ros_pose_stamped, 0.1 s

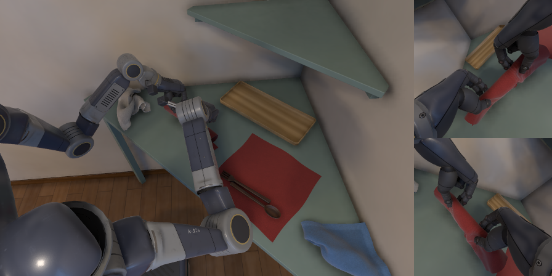R 543 9 88, -4 14 -99, 95 31 0, 8, tips 19 30 125, 23 57 126, 6 49 126, -10 43 56, -22 42 51. L 555 121 89, -4 -13 -99, -93 36 -1, 8, tips 16 -29 125, 25 -55 126, 6 -49 125, -10 -43 56, -22 -42 51. Base. Camera 158 -403 776, 42 42 -81, 66 -75 -5
right_pose: {position: {x: 0.5431, y: 0.0094, z: 0.0881}, orientation: {x: -0.584, y: -0.809, z: -0.044, w: 0.057}}
right_gripper: {position: 0.0084}
right_thumb: {thumb_x: 0.0187, thumb_y: 0.0297, thumb_z: 0.1253}
right_index: {index_x: 0.0233, index_y: 0.0570, index_z: 0.1257}
right_middle: {middle_x: 0.0059, middle_y: 0.0492, middle_z: 0.1263}
right_ring: {ring_x: -0.0101, ring_y: 0.0427, ring_z: 0.0555}
right_little: {little_x: -0.0220, little_y: 0.0420, little_z: 0.0506}
left_pose: {position: {x: 0.5555, y: 0.1210, z: 0.0892}, orientation: {x: 0.564, y: -0.823, z: 0.042, w: 0.056}}
left_gripper: {position: 0.0082}
left_thumb: {thumb_x: 0.0163, thumb_y: -0.0289, thumb_z: 0.1253}
left_index: {index_x: 0.0245, index_y: -0.0552, index_z: 0.1260}
left_middle: {middle_x: 0.0056, middle_y: -0.0488, middle_z: 0.1253}
left_ring: {ring_x: -0.0100, ring_y: -0.0434, ring_z: 0.0558}
left_little: {little_x: -0.0216, little_y: -0.0415, little_z: 0.0513}
base: {forward: 0.0000, left: 0.0000, turn_left: 0.000}

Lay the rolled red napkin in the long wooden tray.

right_pose: {position: {x: 0.5306, y: 0.0091, z: 0.0805}, orientation: {x: -0.584, y: -0.809, z: -0.043, w: 0.056}}
right_gripper: {position: 0.0006}
right_thumb: {thumb_x: 0.0162, thumb_y: 0.0483, thumb_z: 0.1194}
right_index: {index_x: 0.0228, index_y: 0.0500, index_z: 0.1237}
right_middle: {middle_x: 0.0052, middle_y: 0.0404, middle_z: 0.1216}
right_ring: {ring_x: -0.0108, ring_y: 0.0426, ring_z: 0.0557}
right_little: {little_x: -0.0215, little_y: 0.0420, little_z: 0.0505}
left_pose: {position: {x: 0.5436, y: 0.1215, z: 0.0806}, orientation: {x: 0.563, y: -0.824, z: 0.042, w: 0.056}}
left_gripper: {position: 0.0000}
left_thumb: {thumb_x: 0.0160, thumb_y: -0.0468, thumb_z: 0.1203}
left_index: {index_x: 0.0224, index_y: -0.0470, index_z: 0.1227}
left_middle: {middle_x: 0.0054, middle_y: -0.0426, middle_z: 0.1219}
left_ring: {ring_x: -0.0101, ring_y: -0.0437, ring_z: 0.0555}
left_little: {little_x: -0.0209, little_y: -0.0414, little_z: 0.0510}
base: {forward: 0.0001, left: -0.0001, turn_left: 0.000}
